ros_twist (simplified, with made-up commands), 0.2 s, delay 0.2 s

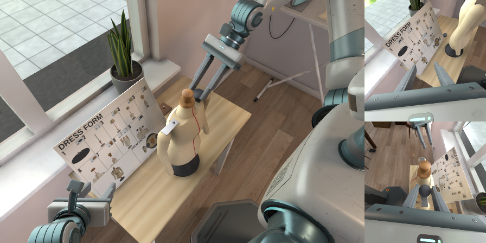R 458 -68 390, 11 63 -77, 98 -17 0, 41. L 513 320 268, 41 -53 -74, -79 -61 0, 60. Base. Camera 194 383 948, 34 -48 -81, -79 -62 4

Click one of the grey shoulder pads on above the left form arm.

right_twist: {linear: {x: -0.002, y: -0.003, z: -0.040}, angular: {x: 0.00, y: 0.00, z: 0.00}}
right_gripper: {position: 0.001}
left_twist: {linear: {x: 0.000, y: 0.000, z: 0.000}, angular: {x: 0.00, y: 0.00, z: 0.00}}
left_gripper: {position: 0.060}
cmd_vel: {linear: {x: 0.000, y: 0.000}, angular: {z: 0.00}}
